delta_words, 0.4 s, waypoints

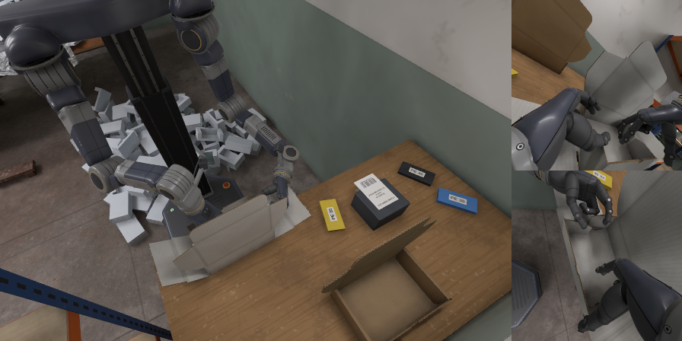R -208 733 364, -39 91 15, 85 42 -32, 96, tips 16 -12 123, 24 101 126, 6 106 125, -10 41 64, -22 41 58. L -50 732 400, -81 14 -57, -56 13 82, 46, tips 18 -16 124, 24 -77 125, 6 -77 125, -10 -40 66, -21 -39 60. Base. Camera 1643, -6 79 61, 100 8 0

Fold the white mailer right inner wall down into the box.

R left 43 up 56 near 24 tipnear 2 ccw 4 tipright 7t500500500i500504498m500500500r500499501l500499501 L left 1 down 8 near 1 tipaway 0 close 1t484500499i500500500m498501501r500500499l500500501 B500500500
